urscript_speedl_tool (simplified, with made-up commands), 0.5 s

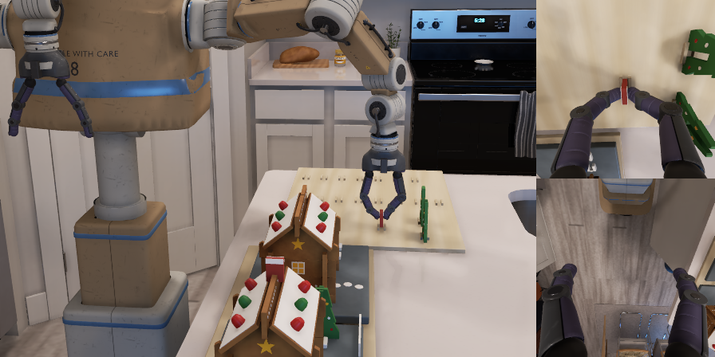R -411 314 1306, 0 100 0, 99 0 -13, 126, tips 0 -74 146, 0 74 147. L 240 557 1482, 0 100 0, 99 0 -14, 2, tips 0 8 146, 0 -10 146. Base. Camera 604, -1 30 95, 100 2 0

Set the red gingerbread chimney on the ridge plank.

right: speedl(in_tool([0.000, 0.000, 0.000, 0.00, 0.00, 0.00]), a=5)
right: rq_move(0)
right: set_thumb([0.000, 0.000, 0.000])
right: set_index([0.000, 0.000, 0.000])
left: speedl(in_tool([-0.002, -0.002, -0.047, 0.00, 0.00, 0.00]), a=5)
left: rq_move(254)
left: set_thumb([0.000, 0.000, 0.000])
left: set_index([0.000, 0.000, 0.000])
set_base([0.000, 0.000, 0.000])
